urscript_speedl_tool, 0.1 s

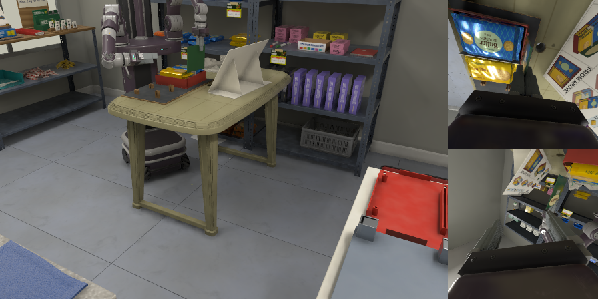R -371 419 1906, 90 5 43, -41 42 81, 90. L -145 433 2248, -4 100 -8, 89 0 -46, 6. Base. Camera 1370, 0 45 90, 100 -1 0

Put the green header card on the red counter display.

speedl(in_tool([0.000, 0.000, 0.000, 0.00, 0.00, 0.00]), a=5) # right
rq_move(11) # right
speedl(in_tool([0.002, 0.000, 0.008, 0.00, 0.00, 0.00]), a=5) # left
rq_move(254) # left
set_base([0.000, 0.000, 0.00])
